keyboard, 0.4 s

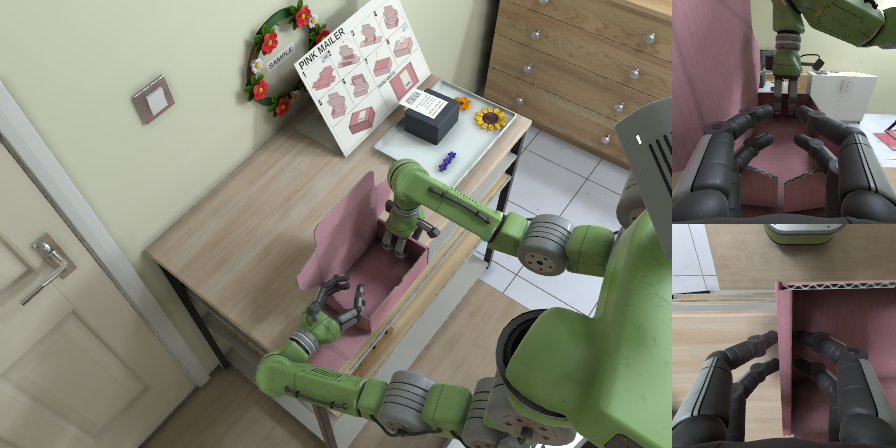R 70 1231 788, -3 100 1, -63 -1 -78, 16, tips 18 -13 144, 18 20 145, -18 20 144, -18 -12 144. L -55 1169 634, 62 5 78, 78 0 -63, 24, tips 19 20 147, 18 -20 146, -18 -20 147, -18 20 147. Base. Camera 1265, -6 82 57, 100 8 0

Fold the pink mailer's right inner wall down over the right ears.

R> a1 r51 z33 thumb 0 -10 1 index 0 5 2 middle 0 5 2 ring 0 -10 1
